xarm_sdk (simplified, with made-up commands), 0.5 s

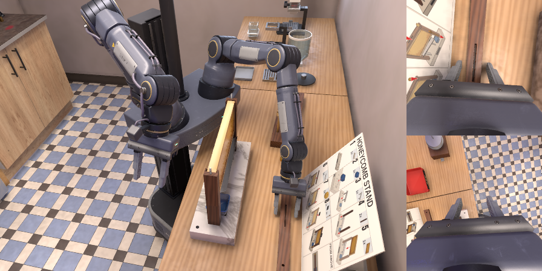R 403 -477 383, 9 -41 -91, -92 -39 9, 58. L 598 -103 19, 24 -41 -88, -86 -51 0, 58. Base. Camera 890 -740 981, -55 51 -66, 72 69 -6
right.set_servo_cartesian([403.4, -477.3, 382.9, 174.4, -24.3, -64.9])
right.set_gripper_position(447)
left.set_servo_cartesian([598.4, -103.0, 18.7, 179.8, -28.2, -59.5])
left.set_gripper_position(446)
base.move(0.0, 0.0, 0.0)

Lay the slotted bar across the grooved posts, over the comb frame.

right.set_servo_cartesian([403.3, -477.1, 383.0, 174.4, -24.4, -64.9])
left.set_servo_cartesian([599.3, -105.2, 15.9, 179.9, -28.3, -59.6])
left.set_gripper_position(215)
